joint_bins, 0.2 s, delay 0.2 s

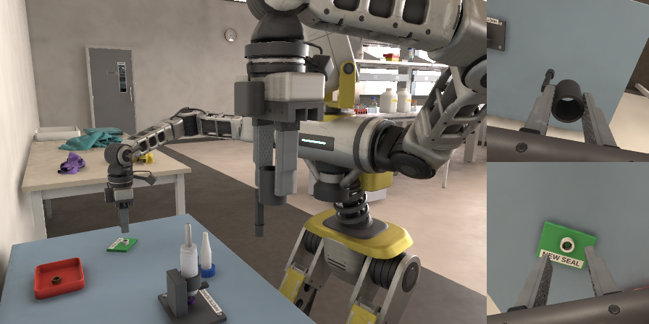R joints 99 68 -113 91 -86 76 -146, 448 -405 825, 1 0 -100, 21 98 0, 40. L joints 136 37 -123 74 -56 98 -159, 484 261 1104, 0 0 -100, 15 99 0, 32. Torso joints 334. Base. Camera 755 553 1208, -60 -77 -20, -79 61 0

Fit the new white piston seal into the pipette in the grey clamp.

119 126 127 125 126 118 128 93 128 128 128 128 128 128 128 43 128 128 128 128
